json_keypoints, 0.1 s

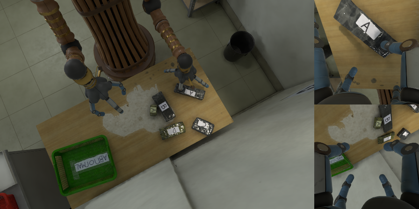R 638 -222 1089, 44 13 -89, 84 29 46, 127, tips 0 -74 179, 74 0 179, 0 73 179, -73 0 179. L 650 239 804, 12 10 -99, 62 -78 0, 101, tips 0 64 179, 146 0 158, 0 -56 179, -146 0 158. Camera 894 -89 2082, -14 6 -99, 47 88 -1
{"right": {"points": [585.8, -237.5, 1196.1, 576.4, -243.2, 1055.7, 700.2, -200.5, 1122.9], "thumb": [0.0, -73.6, 178.9], "index": [73.8, 0.0, 179.0], "middle": [0.0, 73.2, 179.2], "ring": [-73.2, 0.0, 179.1]}, "left": {"points": [635.7, 227.4, 922.8, 687.7, 192.1, 804.1, 612.7, 286.5, 804.4], "thumb": [0.0, 64.2, 178.9], "index": [145.7, 0.0, 157.9], "middle": [0.0, -56.0, 178.9], "ring": [-145.8, 0.0, 157.5]}}

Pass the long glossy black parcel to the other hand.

{"right": {"points": [586.1, -237.4, 1195.4, 576.6, -243.2, 1054.9, 700.7, -200.4, 1122.3], "thumb": [0.0, -73.7, 179.3], "index": [73.6, 0.0, 179.2], "middle": [0.0, 73.6, 179.2], "ring": [-73.6, 0.0, 179.2]}, "left": {"points": [635.9, 212.8, 924.2, 684.6, 180.8, 804.7, 613.4, 270.1, 806.4], "thumb": [0.0, 56.9, 178.4], "index": [146.1, 0.0, 157.6], "middle": [0.0, -56.8, 178.8], "ring": [-145.9, 0.0, 157.4]}}
